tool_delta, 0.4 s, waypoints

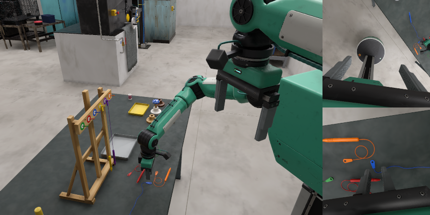R -54 844 832, 0 100 -1, -16 -1 -99, 24. L 159 261 414, 0 100 0, -45 0 89, 110. Camera 914, 0 50 87, 100 -1 0

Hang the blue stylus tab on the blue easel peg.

R497489558500500499501 L500500500500500500500
